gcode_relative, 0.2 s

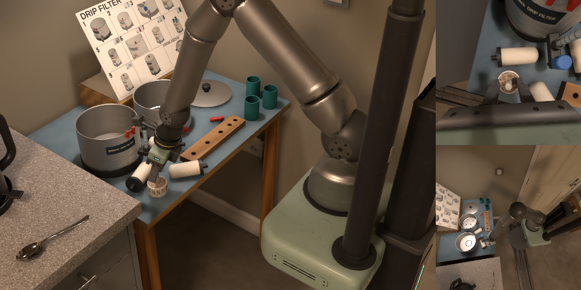R 523 105 849, 29 11 -95, 34 -94 0, 36. Base. Camera -284 892 1809, 48 -63 -61, -80 -60 -1

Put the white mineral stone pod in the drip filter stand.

G91 G1 X0.3 Y0.0 Z-0.3 A0.0 B0.0 C0.0 S0.0
